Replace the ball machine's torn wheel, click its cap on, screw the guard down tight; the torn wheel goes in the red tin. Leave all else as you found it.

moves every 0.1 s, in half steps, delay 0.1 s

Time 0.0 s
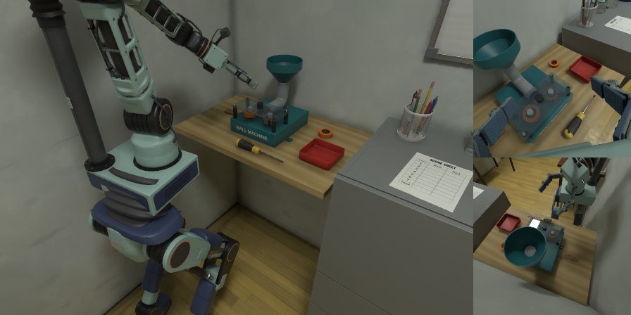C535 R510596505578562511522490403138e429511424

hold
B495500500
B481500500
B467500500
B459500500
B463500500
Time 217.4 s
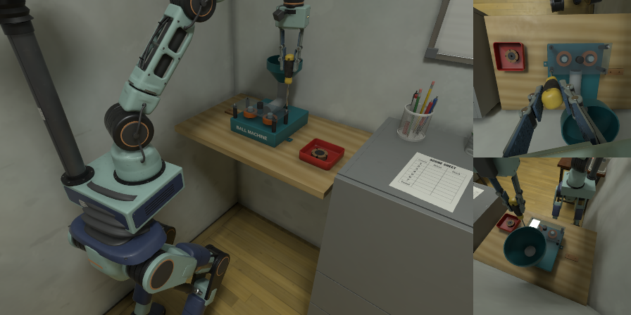C535 R543584513500600500415501553032e473527462

R506508499502618500500
R506508501500618500500
R504508501500620500500
R502508498500620498500
R500508498500618498500
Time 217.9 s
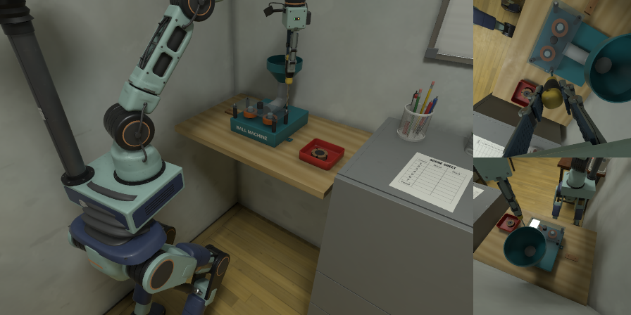C535 R544584512500600500508500600032e472528465

R504508503498616500500
R504506503498618500500
R500506498500618498500
R501506496500618498500
R502504498500608500500
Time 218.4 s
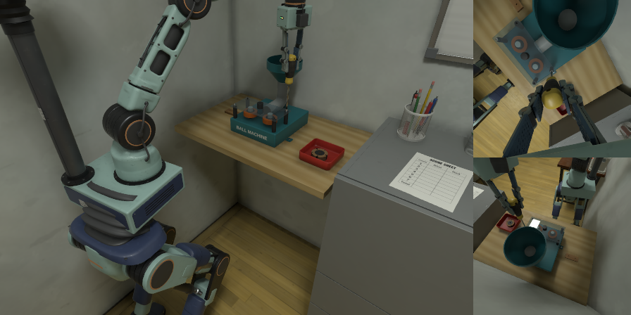C535 R544584512500600500592500540032e469528468

R502494502498570500500
R498482502498520498500
R498480500500458498500
R500490500500410500500
R502500502500388502500
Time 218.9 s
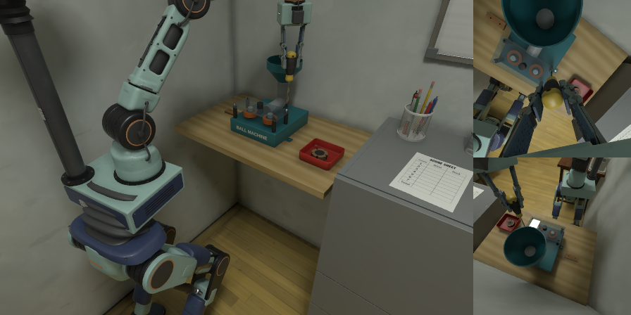C535 R544582512500600500597500523032e469528470

R502500502500384502500
R500500502500384502500
R498500502500384500500
R498500502500384500500
R498498502500386502500
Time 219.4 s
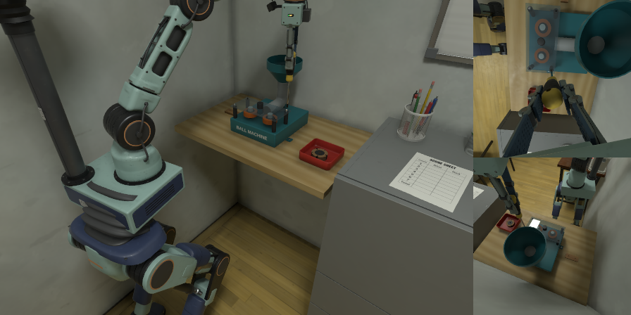C535 R544582513500600500525500597032e471528467

R500498502500384502500
R500500502500382502500
R496500499500384500500
R496500497500384500500
R496498497500384500500
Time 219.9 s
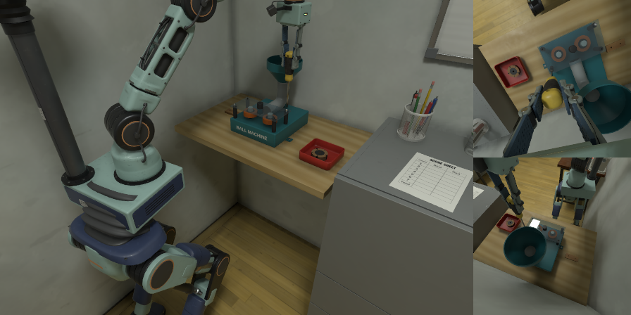C535 R543582513500600500426500567032e472527464

R500500500500384502500
R500500500500384502500
R500502498500384502500
R496500497500384500500
R498500498500384500500
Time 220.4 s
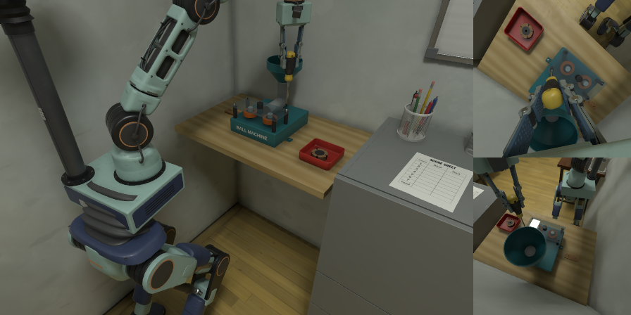C535 R543582512500600500406500466032e474527460

R500498498500382500500
R501500496500382500500
R502500498500384502500
R504498501500392502500
R502500500500432500500
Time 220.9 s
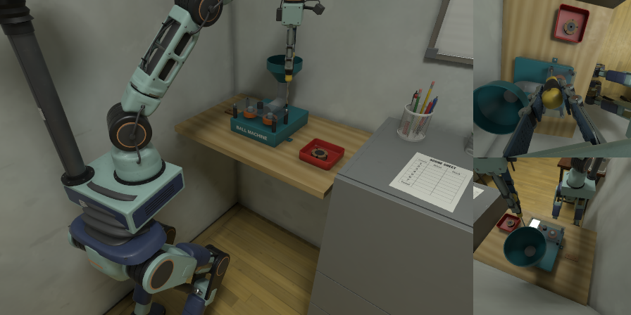C535 R543581512500600500486500401032e477528457

R500500500500476500500
hold
R500502500500500500500
hold
hold
